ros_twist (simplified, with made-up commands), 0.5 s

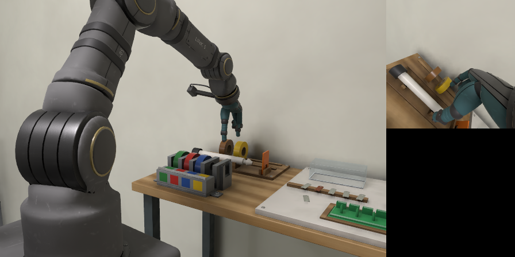R 609 99 88, -1 0 -100, 100 8 -1, 44, tips 13 1 105, 13 78 106, 5 36 62. Base. Camera -190 -418 301, 76 62 -20, 63 -77 0

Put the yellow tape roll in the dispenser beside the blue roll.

twist: {linear: {x: 0.090, y: 0.007, z: -0.012}, angular: {x: 0.00, y: 0.00, z: 0.00}}
gripper: {position: 0.044}
thumb: {thumb_x: 0.000, thumb_y: 0.000, thumb_z: 0.000}
index: {index_x: 0.000, index_y: 0.000, index_z: 0.000}
middle: {middle_x: 0.000, middle_y: 0.000, middle_z: 0.000}
cmd_vel: {linear: {x: 0.000, y: 0.000}, angular: {z: 0.000}}
